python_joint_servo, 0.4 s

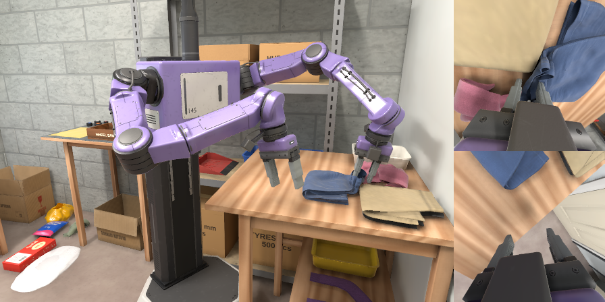R joints 60 26 117 104 -84 -118 15, 507 -35 88, 22 13 -97, 97 -1 22, 70. L joints 112 24 32 67 -17 -84 -18, 571 271 41, -23 0 -97, -85 -50 19, 32. Torso joints 708. Base. Camera 975 -654 393, -72 64 -28, 66 75 -1
right.servo_j([1.045, 0.454, 2.050, 1.812, -1.461, -2.051, 0.259])
right.gripper.move(0.070)
left.servo_j([1.954, 0.412, 0.550, 1.166, -0.298, -1.473, -0.322])
left.gripper.move(0.032)
torso.move(0.708)
base.move(0.000, 0.000, 0.000)

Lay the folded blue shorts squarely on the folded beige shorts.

left.servo_j([1.985, 0.410, 0.530, 1.210, -0.392, -1.378, -0.307])
